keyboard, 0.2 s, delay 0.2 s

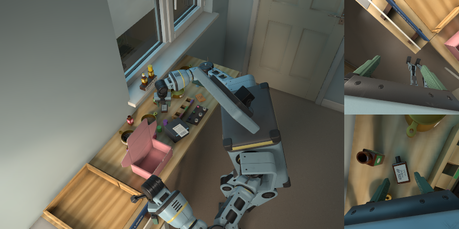R -140 1458 1393, 0 98 17, 100 0 0, 66. L -137 1247 552, 0 100 0, 6 0 100, 110. Base. Camera 2362, -4 75 67, 100 6 0

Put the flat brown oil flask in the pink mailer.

R> f12 w3
